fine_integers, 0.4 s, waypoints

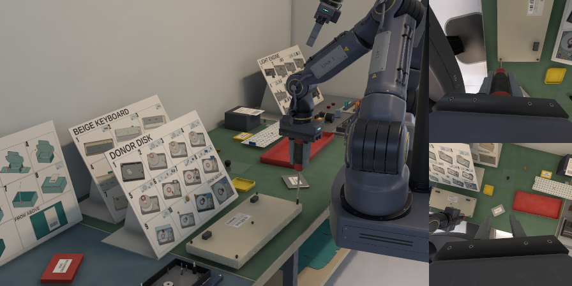R 327 -329 463, 39 5 -92, 15 -99 1, 38. L 294 -81 167, 0 0 -100, 96 -27 0, 29. Base. Camera -45 1360 754, 36 -87 -34, -93 -37 -2
32675,-32866,46338,-30452,-2338,-6222,3835,29392,-8140,16670,25053,18897,-2,2878,0,0,0

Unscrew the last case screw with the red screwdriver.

32708,-32847,46333,-30458,-2342,-6214,3835,29359,-8186,17119,25302,18564,29,48,1,1,0
